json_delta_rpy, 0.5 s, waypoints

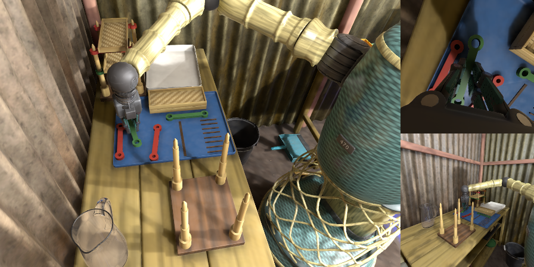R 737 -413 54, 0 -16 -99, -100 0 0, 17. Camera 792 303 766, -28 -61 -74, -93 38 4

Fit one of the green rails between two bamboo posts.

{"arm": {"position": {"x": -27.2, "y": 104.6, "z": 148.0}, "rotation": {"roll": 0.3, "pitch": 0.3, "yaw": 22.5}, "grip": 0.00}}
